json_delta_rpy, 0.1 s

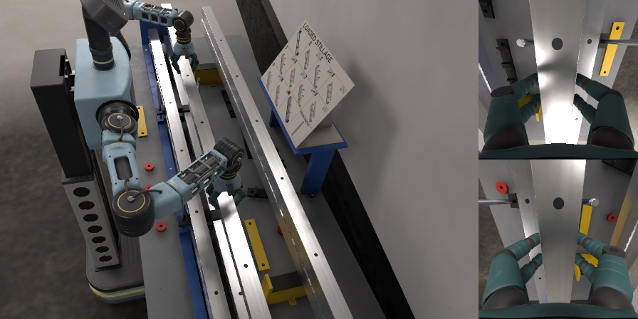R 357 -363 267, 1 0 -100, 100 1 1, 43, tips 19 -29 130, 19 30 131, -19 30 131, -19 -29 131. L 349 366 265, 1 1 -100, -100 -1 -1, 43, tips 18 28 130, 19 -31 131, -19 -31 131, -19 28 131. Base. Camera 136 -1065 1265, 23 64 -74, 96 -25 8

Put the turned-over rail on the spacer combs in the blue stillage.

{"right": {"position": {"x": 1.2, "y": -0.3, "z": -22.3}, "grip": 0.25}, "left": {"position": {"x": 1.0, "y": 0.3, "z": -22.0}, "grip": 0.25}}
